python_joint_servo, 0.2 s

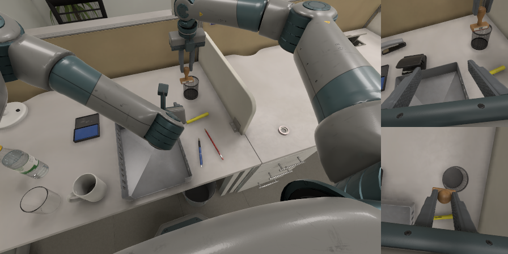R joints 88 31 -90 79 -97 83 -129, 744 -208 203, 14 0 -99, -4 -100 -1, 29. L joints 97 1 -118 129 -145 98 -52, 548 -48 209, 80 -5 -60, -10 -99 -5, 100. Torso joints 720. Camera 124 -24 683, 54 -18 -82, -31 -95 0
right.servo_j([1.536, 0.546, -1.571, 1.378, -1.701, 1.453, -2.258])
right.gripper.move(0.029)
left.servo_j([1.691, 0.024, -2.065, 2.243, -2.525, 1.717, -0.901])
left.gripper.move(0.100)
torso.move(0.720)

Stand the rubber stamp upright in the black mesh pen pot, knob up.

right.servo_j([1.508, 0.578, -1.588, 1.372, -1.808, 1.347, -2.284])
right.gripper.move(0.000)
left.servo_j([1.695, 0.027, -2.063, 2.246, -2.520, 1.719, -0.902])
